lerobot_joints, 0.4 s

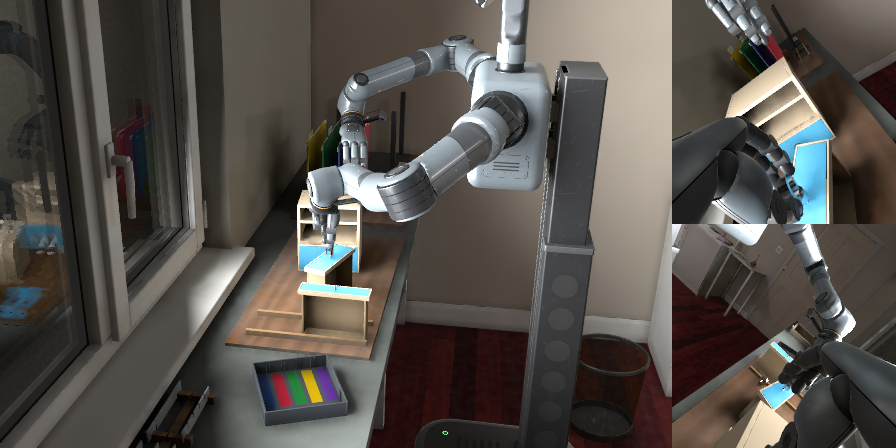R joints 50 88 -57 121 140 -57 -76, 423 -167 274, -5 25 -97, -17 95 26, 72, tips 17 3 124, 28 91 125, 6 91 125, -13 40 66. L joints 43 68 -66 125 76 -39 -14, 454 75 174, 0 -6 -100, -26 96 -6, 20, tips 17 -28 124, 25 -68 125, 6 -61 124, -14 -43 56. Torso joints 721. Base. Camera 99 1905 967, 17 -91 -37, -98 -18 1
{"right_j1.pos": 50.1, "right_j2.pos": 88.3, "right_j3.pos": -56.8, "right_j4.pos": 120.6, "right_j5.pos": 140.2, "right_j6.pos": -56.7, "right_j7.pos": -76.3, "right_grip.pos": 75, "right_thumb_x.pos": 16.6, "right_thumb_y.pos": 2.7, "right_thumb_z.pos": 123.8, "right_index_x.pos": 27.6, "right_index_y.pos": 91.0, "right_index_z.pos": 125.0, "right_middle_x.pos": 5.6, "right_middle_y.pos": 90.7, "right_middle_z.pos": 124.6, "right_ring_x.pos": -13.1, "right_ring_y.pos": 40.3, "right_ring_z.pos": 66.3, "left_j1.pos": 43.1, "left_j2.pos": 67.9, "left_j3.pos": -65.6, "left_j4.pos": 125.4, "left_j5.pos": 75.8, "left_j6.pos": -39.0, "left_j7.pos": -13.6, "left_grip.pos": 21, "left_thumb_x.pos": 16.9, "left_thumb_y.pos": -27.8, "left_thumb_z.pos": 123.5, "left_index_x.pos": 25.4, "left_index_y.pos": -68.0, "left_index_z.pos": 125.2, "left_middle_x.pos": 5.6, "left_middle_y.pos": -61.3, "left_middle_z.pos": 124.0, "left_ring_x.pos": -13.5, "left_ring_y.pos": -42.7, "left_ring_z.pos": 56.3, "t1.pos": 721.2, "forward.pos": 0.0, "left.pos": 0.0, "turn_left.pos": 0.0}

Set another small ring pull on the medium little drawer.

{"right_j1.pos": 50.1, "right_j2.pos": 88.3, "right_j3.pos": -56.8, "right_j4.pos": 120.6, "right_j5.pos": 140.3, "right_j6.pos": -56.7, "right_j7.pos": -76.4, "right_grip.pos": 74, "right_thumb_x.pos": 16.6, "right_thumb_y.pos": 2.5, "right_thumb_z.pos": 123.8, "right_index_x.pos": 27.7, "right_index_y.pos": 91.0, "right_index_z.pos": 125.0, "right_middle_x.pos": 5.6, "right_middle_y.pos": 91.0, "right_middle_z.pos": 124.6, "right_ring_x.pos": -13.4, "right_ring_y.pos": 40.9, "right_ring_z.pos": 65.5, "left_j1.pos": 43.1, "left_j2.pos": 68.0, "left_j3.pos": -65.5, "left_j4.pos": 125.6, "left_j5.pos": 75.8, "left_j6.pos": -39.1, "left_j7.pos": -13.4, "left_grip.pos": 5, "left_thumb_x.pos": 18.9, "left_thumb_y.pos": -37.8, "left_thumb_z.pos": 121.5, "left_index_x.pos": 24.4, "left_index_y.pos": -57.0, "left_index_z.pos": 122.2, "left_middle_x.pos": 5.6, "left_middle_y.pos": -61.6, "left_middle_z.pos": 124.9, "left_ring_x.pos": -13.4, "left_ring_y.pos": -42.1, "left_ring_z.pos": 56.8, "t1.pos": 721.2, "forward.pos": 0.0, "left.pos": 0.0, "turn_left.pos": 0.0}
